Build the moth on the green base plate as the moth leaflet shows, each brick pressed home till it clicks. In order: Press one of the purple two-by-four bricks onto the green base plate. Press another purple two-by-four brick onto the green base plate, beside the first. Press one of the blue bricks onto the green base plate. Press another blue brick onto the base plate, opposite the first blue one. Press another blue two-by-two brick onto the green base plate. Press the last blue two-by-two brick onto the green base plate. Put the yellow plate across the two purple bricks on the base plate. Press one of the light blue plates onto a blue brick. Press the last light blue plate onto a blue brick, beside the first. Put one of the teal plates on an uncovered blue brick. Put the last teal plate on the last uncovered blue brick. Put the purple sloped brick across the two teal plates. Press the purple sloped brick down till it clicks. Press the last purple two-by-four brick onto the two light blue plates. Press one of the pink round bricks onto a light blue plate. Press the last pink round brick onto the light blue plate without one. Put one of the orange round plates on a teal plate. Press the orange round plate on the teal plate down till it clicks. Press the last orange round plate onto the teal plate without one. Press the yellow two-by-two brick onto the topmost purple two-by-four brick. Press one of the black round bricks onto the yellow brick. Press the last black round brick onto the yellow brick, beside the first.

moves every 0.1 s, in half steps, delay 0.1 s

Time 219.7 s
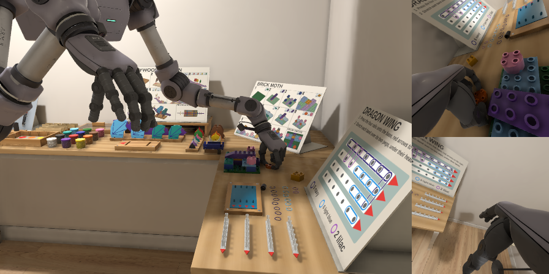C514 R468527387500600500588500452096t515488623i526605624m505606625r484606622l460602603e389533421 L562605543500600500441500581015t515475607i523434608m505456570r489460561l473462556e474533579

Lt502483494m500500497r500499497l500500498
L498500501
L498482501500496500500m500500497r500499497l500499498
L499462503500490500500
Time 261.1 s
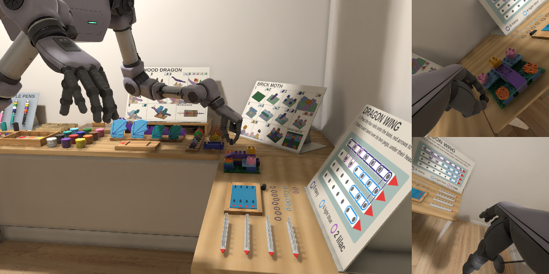C514 R448527404500600500588500452096t515488623i526605624m505606625r484606622l460602603e370533438 L530584569500600498406500534001t513464623i521441625m505455562r488458556l472460551e434533612

L534480458497540499500
L532482459500538500500t508480492r500499499
L532482459499538498500
L533482457497540499500
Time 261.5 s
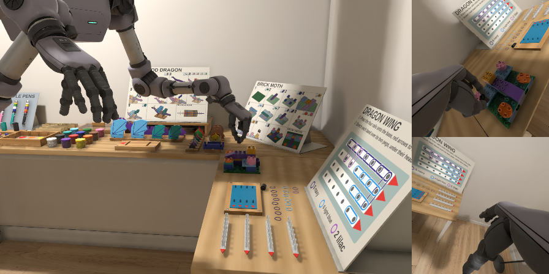C514 R448527404500600500588500452096t515488623i526605624m505606625r484606622l460602603e370533438 L537580561500600498419501559001t514465624i521441625m505455562r488457556l472460551e444533607

L534484458497540499500
L535486460497538499500
L531492462498536501500
L524500470500528500500
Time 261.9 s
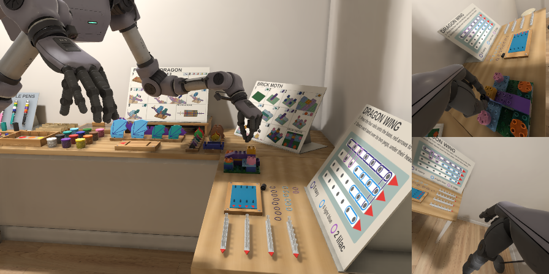C514 R448527404500600500588500452096t515488623i526605624m505606625r484606622l460602603e370533438 L543578553500600496437503577002t516465624i521441625m505455562r488457556l472460551e453532602

L515514480499518498500
L506520489499510498500
hold
L502502499500500500500
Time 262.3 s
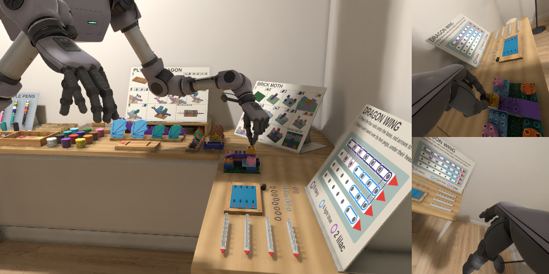C514 R448527404500600500588500452096t515488623i526605624m505606625r484606622l460602603e370533438 L546580548500600496449503586002t516465624i521441625m505455562r488457556l472460551e459531596

L501500502
hold
L503502501
L506502504503500501500
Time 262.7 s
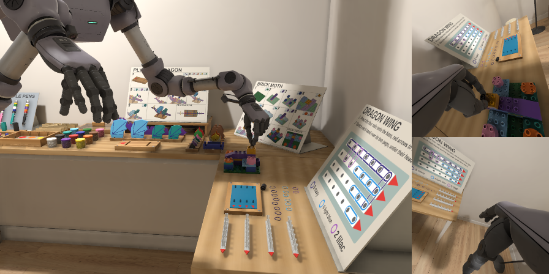C514 R448527404500600500588500452096t515488623i526605624m505606625r484606622l460602603e370533438 L547580548500600496449503586002t516465624i521441625m505455562r488457556l472460551e459531596

L509504505503500503500t504479492
L506504504503500501500
L503504501
L498504501
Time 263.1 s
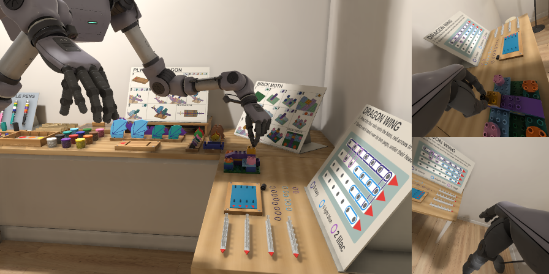C514 R448527404500600500588500452096t515488623i526605624m505606625r484606622l460602603e370533438 L548581549499600497449502586002t515465624i521441625m505455562r488457556l472460551e461531595

L499504498
hold
hold
L498504501
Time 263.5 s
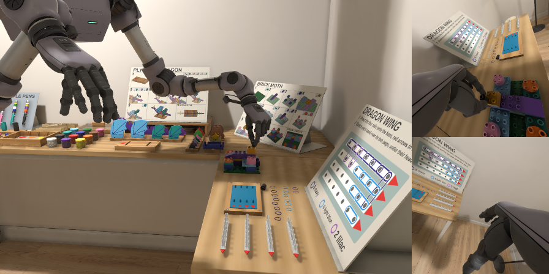C514 R448527404500600500588500452096t515488623i526605624m505606625r484606622l460602603e370533438 L548581549499600498449502586002t515465624i521441625m505455562r488457556l472460551e461531594

hold
L498502501
L497500499
L497498499502500499500
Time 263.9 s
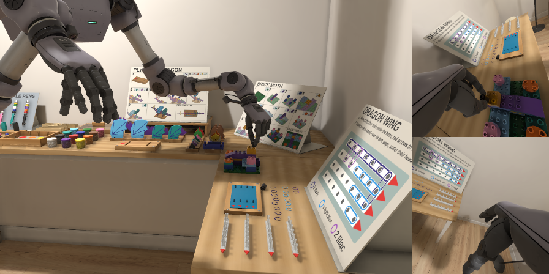C514 R448527404500600500588500452096t515488623i526605624m505606625r484606622l460602603e370533438 L548581549499600498449502586002t515465624i521441625m505455562r488457556l472460551e461531595

L495498498503500497500
L495500498504500494500
hold
L499504498
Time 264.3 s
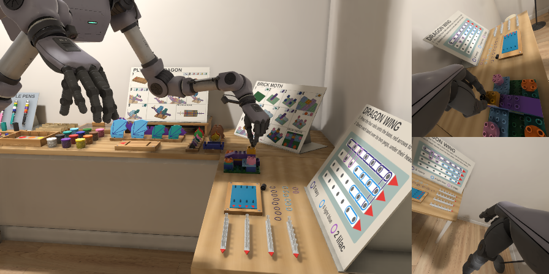C514 R448527404500600500588500452096t515488623i526605624m505606625r484606622l460602603e370533438 L547581549502600500449501586002t515465624i521441625m505455562r488457556l472460551e459532594

hold
L500504500
hold
L500504500
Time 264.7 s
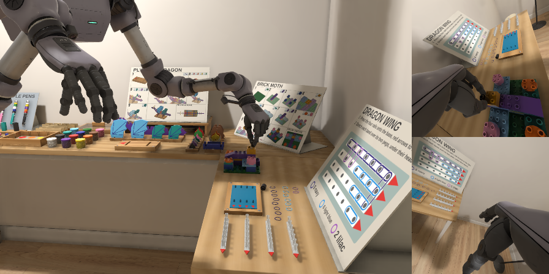C514 R448527404500600500588500452096t515488623i526605624m505606625r484606622l460602603e370533438 L547581549502600500449501586002t515465624i521441625m505455562r488457556l472460551e459532594

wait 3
L501506497
hold
hold
L500502500
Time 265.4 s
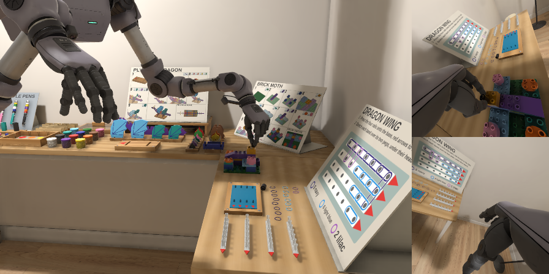C514 R448527404500600500588500452096t515488623i526605624m505606625r484606622l460602603e370533438 L547581548502600500449501586002t515465624i521441625m505455562r488457556l472460551e459532594

hold
hold
L500506500
L500510500
L500512500
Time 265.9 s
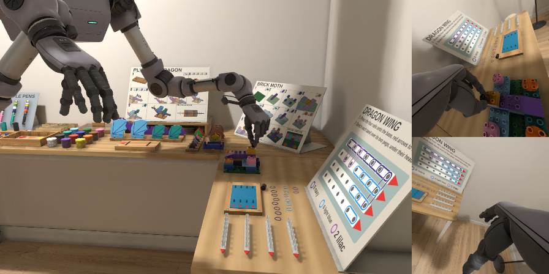C514 R448527404500600500588500452096t515488623i526605624m505606625r484606622l460602603e370533438 L548582549502600500449501586002t515465624i521441625m505455562r488457556l472460551e459532593

L498510501
L498510501
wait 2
L500506500t503489496i499510496
L500502500t500499500i500501500
L500502500t500501500i500499500
L500502500
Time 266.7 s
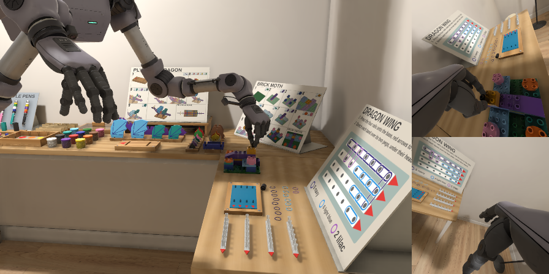C514 R448527404500600500588500452096t515488623i526605624m505606625r484606622l460602603e370533438 L548582548502600500449501586004t514467624i522440625m505455562r488457556l472460551e459532593

Lt501500500i500499500
Lt501500500i500499500
Lt500503500i500495500
Lt500504499
Li500495500
L500500500t500501500
L500496500t500501501m500501505r500502504l500501503
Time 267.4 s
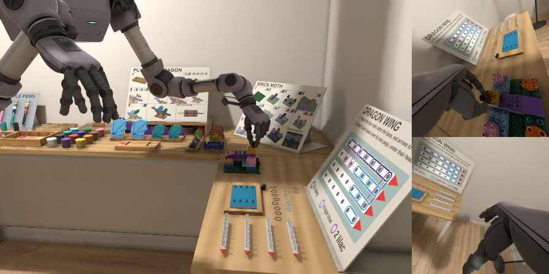C514 R448527404500600500588500452096t515488623i526605624m505606625r484606622l460602603e370533438 L548582548502600500449501586010t514471623i522436625m505455562r488457556l472460551e459532593

L500486500i500500501m500501506r500501505l500501504
L500472500t501501501m500500506r500501505l500501505
L500460500m500500506r500501506l500501505
L500454500m500500506l500501504
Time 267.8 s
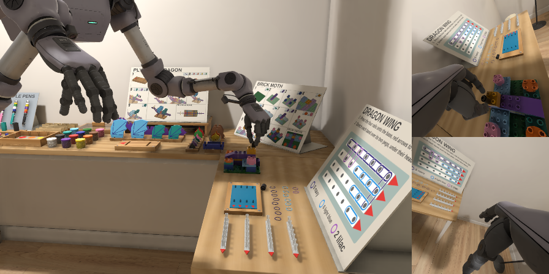C514 R448527404500600500588500452096t515488623i526605624m505606625r484606622l460602603e370533437 L548578548502600500449501586012t515472625i522435626m505456568r488458561l473462556e459532595

L500470500r500501504
Lr500501502
Lm500500501l500500501
Lr500500501
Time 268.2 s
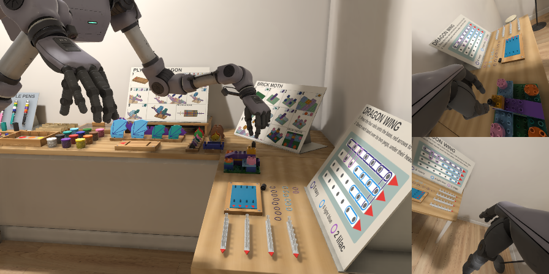C514 R448527404500600500588500452096t515488623i526605624m505606625r484606622l460602603e370533437 L548573548502600500449501586012t515472625i522435626m505456574r489460566l473462559e460531596

B501500500
B509497500
B522493500
B537488500
B550485499
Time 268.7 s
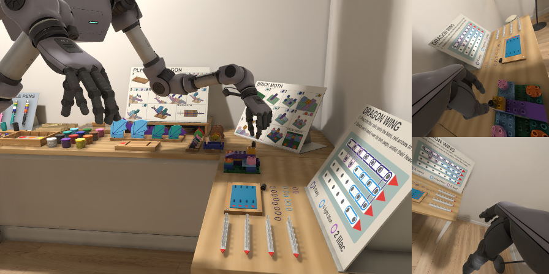C514 R452528400500600500588500452096t515488623i526605624m505606625r484606622l460602603e375533432 L551574545502600500449501586012t515472625i522435626m505456574r489460566l473462560e466531590

B555483499
B555483499
B550484500
B539488500
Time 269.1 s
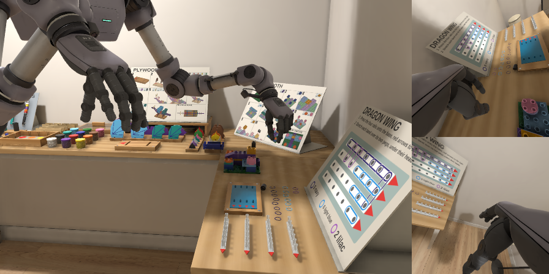C514 R468527383500600500588500452096t515488623i526605624m505606625r484606622l460602603e392533415 L568573527502600500449501586012t515472625i522435626m505456574r489460566l473462560e482531573

B523493500
hold
hold
hold
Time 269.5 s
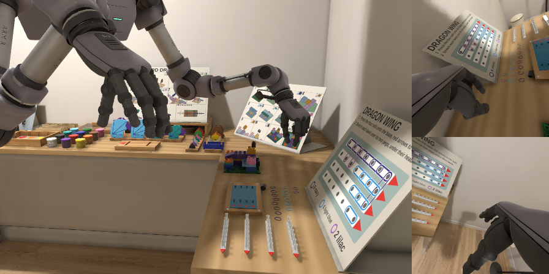C514 R474527376500600500588500452096t515488623i526605624m505606625r484606622l460602603e396533410 L574573521502600500449501586012t515472625i522435626m505456574r489460566l473462560e487531569

hold
hold
hold
L487506486500502500500
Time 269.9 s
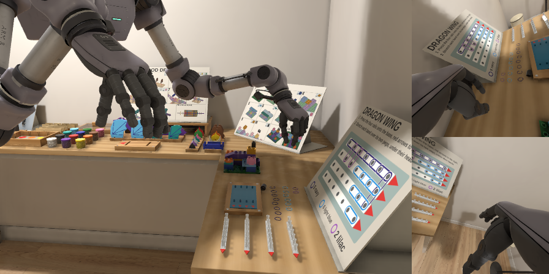C514 R474527377500600500588500452096t515488623i526605624m505606625r484606622l460602603e396533411 L574573521502600500449501586012t515472625i522435626m505456574r489460566l473462560e486531569

L476514471500506500500t500504500i501496500
L462524454500516500500t500505500i501495500
L454528446502526499500
L448530438503532501500
